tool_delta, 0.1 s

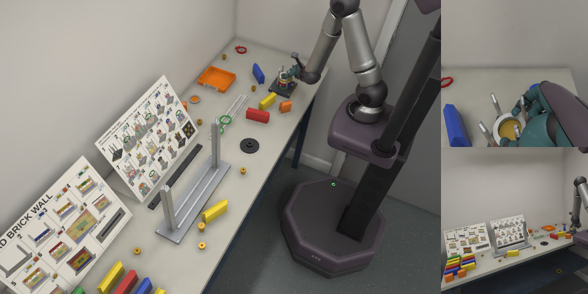R 319 1166 1454, -57 72 39, 57 1 82, 23, tips 15 21 124, 15 72 125, 7 45 63, -10 44 56, -22 42 51. Base. Camera 1258, 0 76 65, 100 0 0

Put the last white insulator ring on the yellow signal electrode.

R500500500500500500485t501513497i501488497m500500500r500500500l500500500
